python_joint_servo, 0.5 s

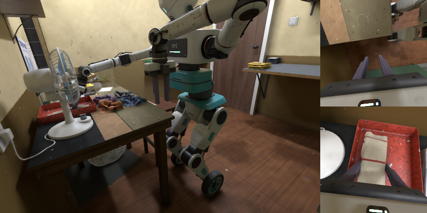R joints 76 33 -81 48 72 -56 18, 730 -338 778, 48 0 -88, 0 -100 0, 88. L joints 127 46 -122 122 110 -75 -24, 373 194 901, 0 0 -100, -100 0 0, 40. Torso joints 280. Base. Camera 714 744 1134, -47 -79 -38, -84 53 -6
right.servo_j([1.330, 0.577, -1.410, 0.836, 1.262, -0.978, 0.306])
right.gripper.move(0.088)
left.servo_j([2.216, 0.804, -2.126, 2.127, 1.920, -1.301, -0.417])
left.gripper.move(0.040)
torso.move(0.280)
base.move(0.000, 0.000, 0.000)

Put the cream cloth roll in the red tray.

right.servo_j([1.325, 0.575, -1.409, 0.833, 1.260, -0.970, 0.307])
right.gripper.move(0.102)
